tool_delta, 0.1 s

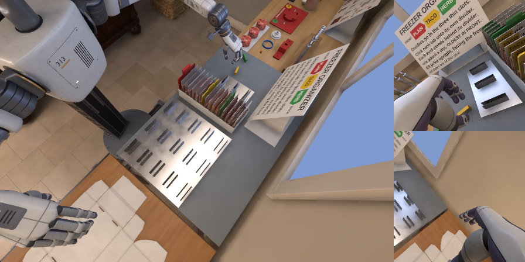R -285 441 -20, 0 100 0, 93 0 -37, 96, tips 15 -12 123, 21 106 124, 4 106 125, -13 107 122, -28 104 102. L 183 766 694, 2 100 -2, -86 2 50, 28, tips 15 -25 125, 24 -68 125, 6 -68 125, -10 -40 66, -21 -39 60. Base. Camera 906, 1 94 35, 100 -1 0

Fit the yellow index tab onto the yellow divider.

R500500500t500500500 L469477550499499495499t500500500m500499500r500500500l500500500 B500500500
